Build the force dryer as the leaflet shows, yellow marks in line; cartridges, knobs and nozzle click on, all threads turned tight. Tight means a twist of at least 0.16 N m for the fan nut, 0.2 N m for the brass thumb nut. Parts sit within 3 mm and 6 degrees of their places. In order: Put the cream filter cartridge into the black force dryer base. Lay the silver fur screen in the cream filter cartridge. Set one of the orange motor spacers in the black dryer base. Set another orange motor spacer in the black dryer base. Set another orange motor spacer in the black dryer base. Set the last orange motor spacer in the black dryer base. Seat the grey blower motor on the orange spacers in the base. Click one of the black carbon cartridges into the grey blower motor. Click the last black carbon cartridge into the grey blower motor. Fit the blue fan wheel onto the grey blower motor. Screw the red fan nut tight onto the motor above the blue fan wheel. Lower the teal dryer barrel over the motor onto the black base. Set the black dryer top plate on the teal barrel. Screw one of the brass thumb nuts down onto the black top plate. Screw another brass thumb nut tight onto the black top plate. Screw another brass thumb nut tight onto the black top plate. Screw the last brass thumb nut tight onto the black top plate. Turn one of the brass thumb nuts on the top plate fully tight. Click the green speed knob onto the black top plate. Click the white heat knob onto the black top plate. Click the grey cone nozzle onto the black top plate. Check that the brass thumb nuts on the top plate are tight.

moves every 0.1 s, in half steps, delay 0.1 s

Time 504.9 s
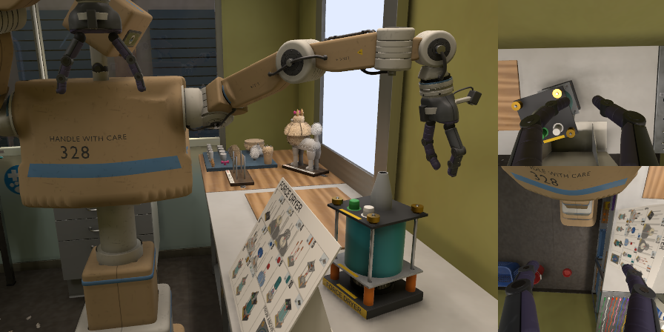C515 R432516455500600500599500517126t500426646i500574647e374479474 L601559457520598504518500402034t500526646i500475646e531506487

hold
hold
hold
L491514520498492506500
L485530540496484512500
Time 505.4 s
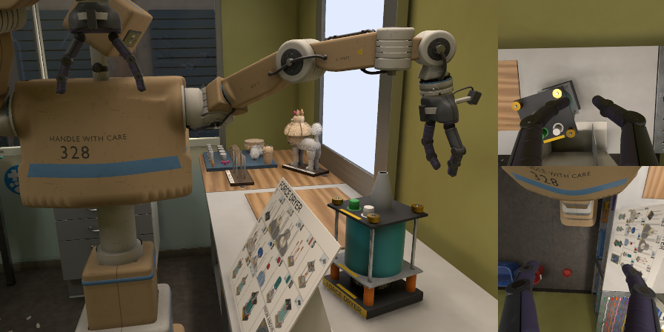C515 R432516455500600500599500517126t500426646i500574647e374479474 L600560458519598504520500402034t500526646i500475646e531505488

L481542555496478516500
L480548559494476518500
L479554557494476518500
L479556551494480516500
L485552534496486510500
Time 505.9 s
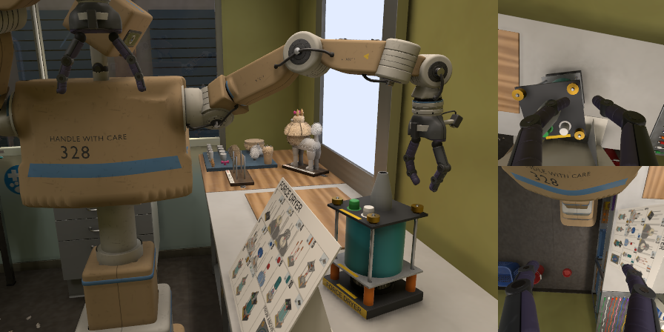C515 R432516456500600500599500517126t500426646i500574647e374479474 L596574471503600501539500408034t500526646i500475646e536503499

L490542518498492506500
L494526508
hold
hold
hold
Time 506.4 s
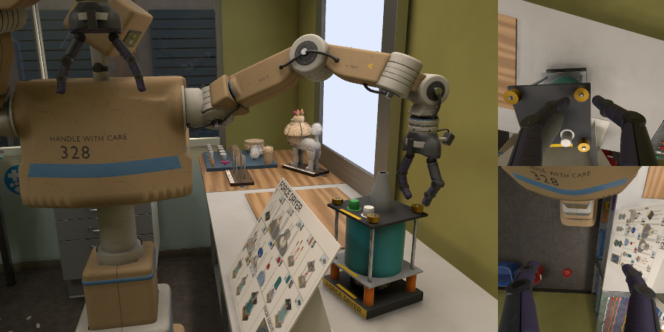C515 R432516455500600500599500517126t500426646i500574647e374479474 L595581473500600501542500409034t500526646i500475646e539505501

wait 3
L496496502
hold
hold
L500506502
L502518502
L500524504498500500500
L496520504
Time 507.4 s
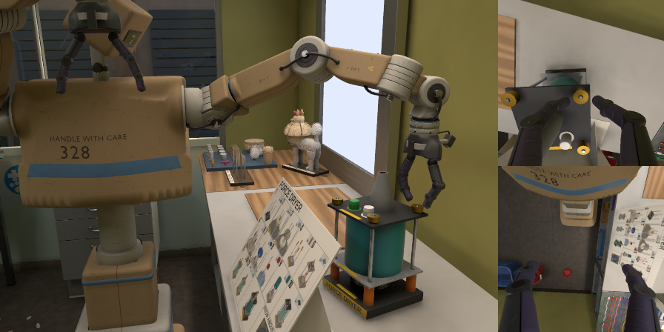C515 R432516455500600500599500517126t500426646i500574647e374479474 L596583473500600500542500409034t500526646i500475646e540507501

L496512502
L496502502
hold
Lt500495500i500504500
hold
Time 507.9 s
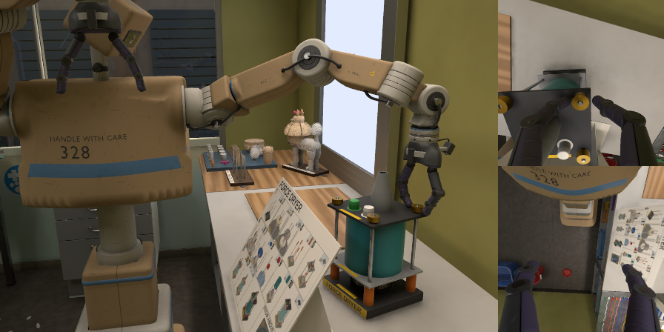C515 R432516455500600500599500517126t500426646i500574647e374478474 L596586473500600500542500409033t500525646i500475646e540508501

Lt500495500
Lt500495500i500504500
Lt500495500i500504500
Lt500499500i500501500
Lt500486494i500520492
Lt500474486i500537479
L494496502500508500500t500465478i500548467
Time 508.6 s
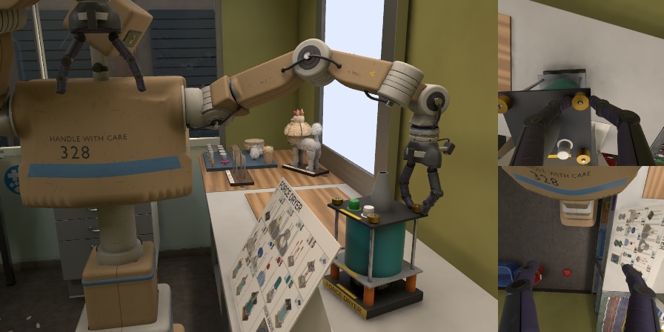C515 R432516455500600500599500517126t500426646i500574647e374479474 L596586473500600500542500409021t500518646i500481646e540508501

L494496502500546500500t500466480i500546469
L494494502500580500500i500547469
L492494504500564500500
hold
hold
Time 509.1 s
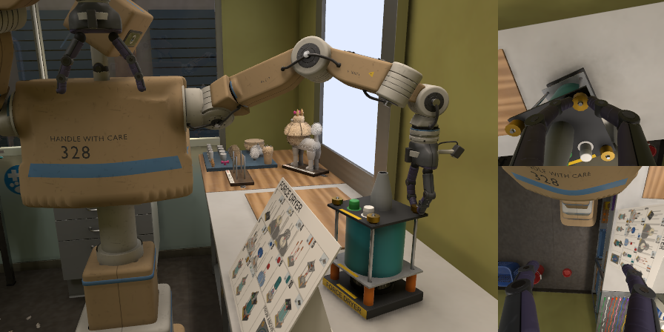C515 R432516455500600500599500517126t500426646i500574647e374478474 L596586473500600500504500400018t500517645i500482645e539506502

L496494502500502500500
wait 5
L494492502
hold
hold
hold
L496492502500528500500
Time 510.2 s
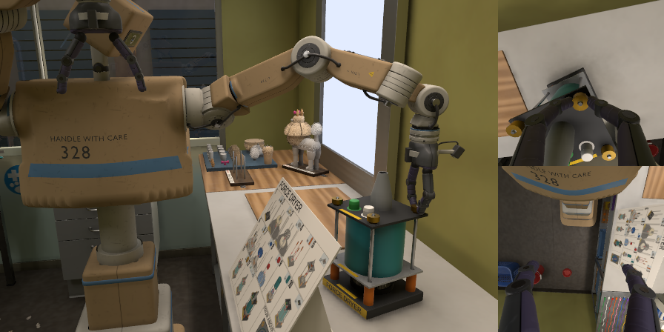C515 R432516455500600500599500517126t500426646i500574647e374478474 L596586473500600500503500400018t500517645i500482645e539505502

L496492502500552500500
L494492502500542498500
hold
hold
L496492502500494500500t500475487i500537479
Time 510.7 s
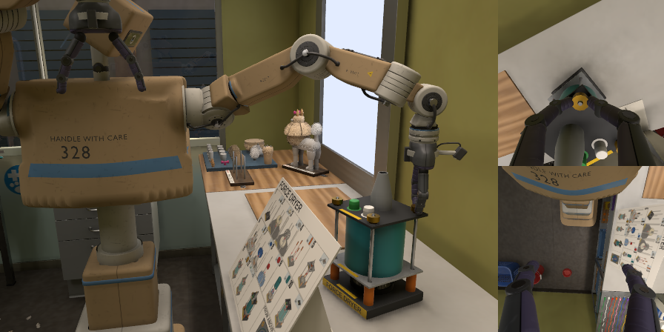C515 R432516455500600500599500517126t500426646i500574647e374478474 L596586473500600500479500402018t500516645i500482645e539504502

L496492502500488500500t500491496i500514495
L496494502498490500500t500501500i500499500
L496494502t500503500i500497500
L496494502500500500500t500505500i500496500
L496490502t500507501i500495500
